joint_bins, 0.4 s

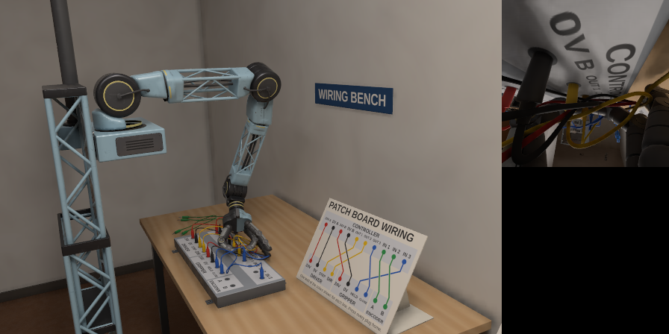R joints 3 85 20 109 100 -64 -71, 425 -43 53, -27 -70 -67, 94 -33 -3, 7, tips 0 -17 156, 30 108 169, 0 14 159, -30 107 170. Torso joints 823. Base. Camera -149 -1488 765, 39 89 -24, 91 -41 -5

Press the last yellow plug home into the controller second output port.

132 113 135 142 128 132 130 31 128 124 129 128 133 124 128 133 130 128 135 122 129 128 128 128
